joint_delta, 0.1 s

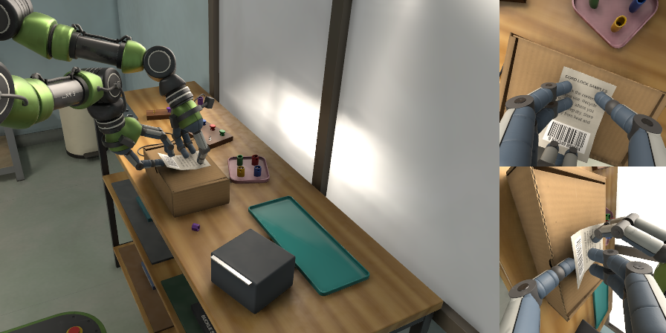R joints -45 -8 86 -8 -71 49, 424 -6 102, 77 -2 -64, 64 0 77, 16, tips 0 -18 145, 12 15 146, -12 15 147. L joints -27 7 72 29 -49 113, 502 -9 89, 17 9 -98, 25 -97 -5, 28, tips 0 24 146, 12 -22 147, -12 -20 146. Torso joints 826. Base. Camera 118 -989 682, 42 75 -51, 88 -47 3

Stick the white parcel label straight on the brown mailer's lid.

R493494508501495506497t500502499i500500500m500500500 L501500492503508494502t500501501i500500500m500499502 B500500500
